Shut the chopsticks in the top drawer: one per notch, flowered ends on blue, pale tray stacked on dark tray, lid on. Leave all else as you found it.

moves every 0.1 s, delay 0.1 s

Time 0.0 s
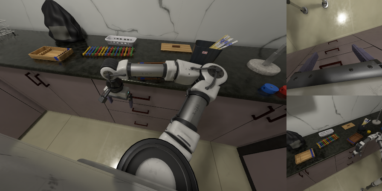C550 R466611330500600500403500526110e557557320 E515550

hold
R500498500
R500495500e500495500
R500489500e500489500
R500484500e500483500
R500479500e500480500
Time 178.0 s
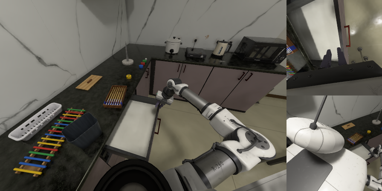C542 R519632372473596506594528478020e576576286 E486543

R451477534499496495500
R450480534499496494500
R450484535499496493500
R450487536500496493500
R449489537500496494500
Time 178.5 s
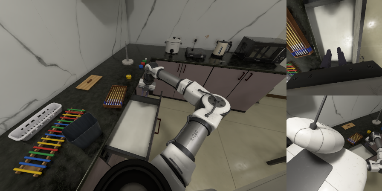C542 R490622391485599502598516486020e556567314 E486543

R449491537500496494500
R449494537500496493500
R449496537500496493500
R449498536500496494500
R452499534500497494500
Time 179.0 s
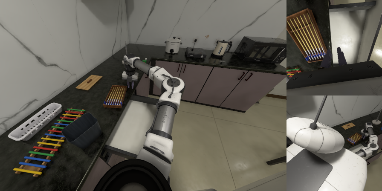C542 R463619410495600500600505493020e521564334 E486543

R463500528501497495500
R475500519501498496500
R488500511
R495501505
hold
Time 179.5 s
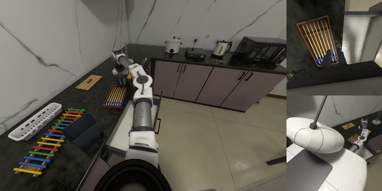C542 R453619417500600500600500495020e498566338 E486543

hold
hold
R499515497
R498532494
R498546492
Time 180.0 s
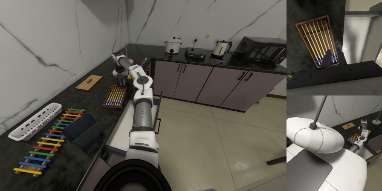C542 R453625416500600501600500495020e500568338 E486543

R498548491
R498541492
R499531495
R499524498
R499519499
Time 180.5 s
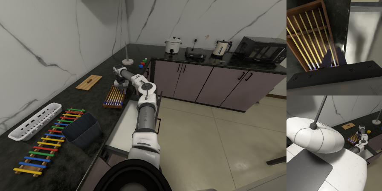C542 R452646413500600500600500495020e504577338 E486543

R499512500
hold
hold
R500499500500500500480
hold
hold
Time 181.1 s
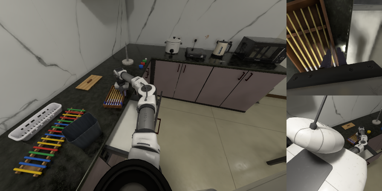C542 R452648413500600500600500495018e504579338 E486543

hold
hold
hold
hold
hold
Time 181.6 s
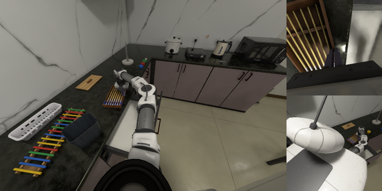C542 R452648413500600500600500495005e504579338 E486543

R503486499
R509474497
R525469491500503500500
R543474485499506501500
R555480481499507501500
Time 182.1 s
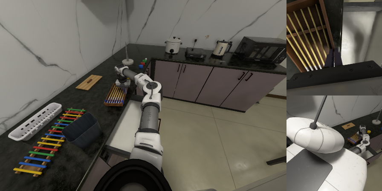C542 R462637410501600500600499491005e515572336 E486543

R559486480499507501500
R560490479500507501500
R560493479500507501500e553495473
R561496479500507501500e549500472
R558500480499507501500e543500471
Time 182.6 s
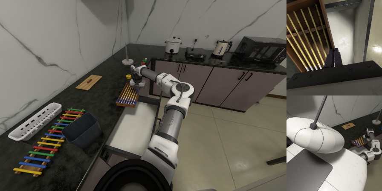C542 R496633398501600500597499478005e544568323 E486543

R545514484499506501500
R530531489500504500500
R514545494
R504551498
R499553500
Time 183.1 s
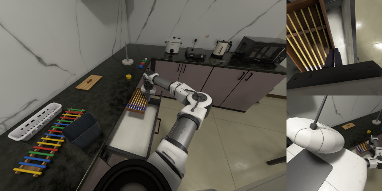C542 R507653394501600500596499473005e553575317 E486543

R499553500
R500552500
R500552500
R500552500
R499551500
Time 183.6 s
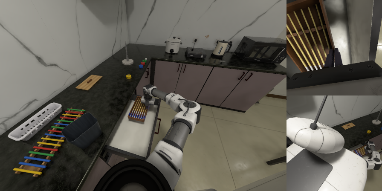C542 R507678394501600500596499473005e549590319 E486543

R500542500
R500531499
R500517500
R500507500500500501500
hold
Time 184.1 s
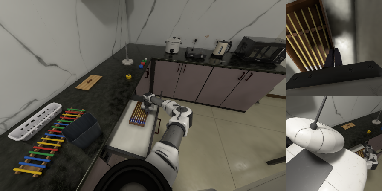C542 R507693394501600500596499473005e545599320 E486543

hold
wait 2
R500503500
R500508500
R499511500
R499509500
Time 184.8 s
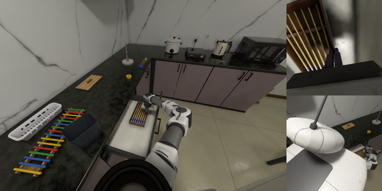C542 R507695394501600500596499473005e545600320 E486543

R500506499500500501500
hold
hold
R500502499
R500501499500500499511
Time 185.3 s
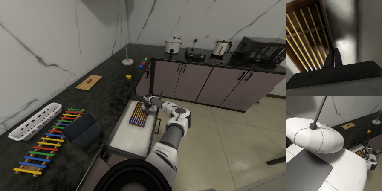C542 R507696395500600500596500473005e545601320 E486543

hold
hold
hold
hold
hold
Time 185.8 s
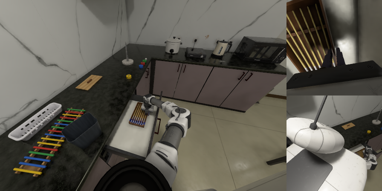C542 R507697394500600500596500473016e545601320 E486543

R500498500
R500490501
R501480501
R501469503
R502462506
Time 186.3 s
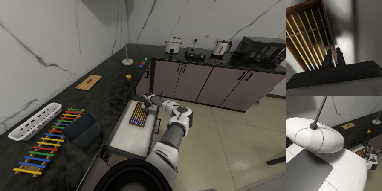C542 R507689395500600501596500473016e547596320 E486543

R502456508
R502456508
R502463506
R501475505499500500500
R501486503
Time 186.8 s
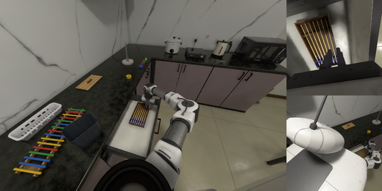C542 R508669399500600500596500473016e548586320 E486543

R500494501
hold
hold
hold
R500484501500500500504e502495499
R500466500
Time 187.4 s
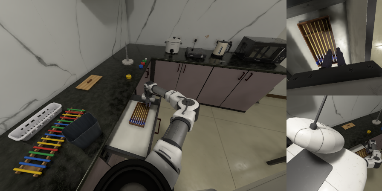C542 R508666399500600500596500473016e549585320 E486543

R500449499
R497440496500498500500
R490438489500494500500
R481443479500490500500
R472454467499485500500
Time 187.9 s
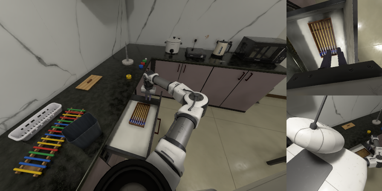C542 R504636394500600501598500481020e552569317 E486543

R464465459499480500500
R459477453499477500500
R456485451499476500500
R455489450499476501500
R455489450499476501500e496495502
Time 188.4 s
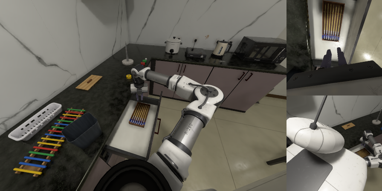C542 R483624370501600501598499520020e555560313 E486543

R455490449499476501500e493497505
R455491449499476500500e489496509
R455492449499476500500
R455493449499475500500
R455494449499475501500
